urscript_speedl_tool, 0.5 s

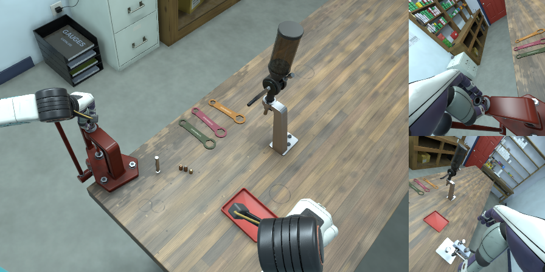R 195 648 247, 0 100 0, 68 0 73, 93, tips 15 -10 122, 21 103 119, 4 105 123, -13 105 119, -28 101 98. L -281 879 663, 1 100 0, -12 0 -99, 18, tips 15 -31 122, 22 -63 123, 4 -64 122, -13 -58 120, -27 -60 108. Camera 1085, 5 81 58, 100 -6 0

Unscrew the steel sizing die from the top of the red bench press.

speedl(in_tool([0.000, 0.000, 0.000, 0.00, 0.00, 0.00]), a=5) # right
rq_move(0) # right
set_thumb([0.000, 0.000, 0.000]) # right
set_index([0.000, 0.000, 0.000]) # right
set_middle([0.000, 0.000, 0.000]) # right
set_ring([0.000, 0.000, 0.000]) # right
set_little([0.000, 0.000, 0.000]) # right
speedl(in_tool([-0.002, -0.005, -0.001, 0.01, 0.01, -2.06]), a=5) # left
rq_move(243) # left
set_thumb([0.001, 0.006, 0.002]) # left
set_index([0.001, -0.006, 0.002]) # left
set_middle([0.000, -0.002, 0.000]) # left
set_ring([0.000, 0.000, 0.000]) # left
set_little([0.000, 0.000, 0.000]) # left
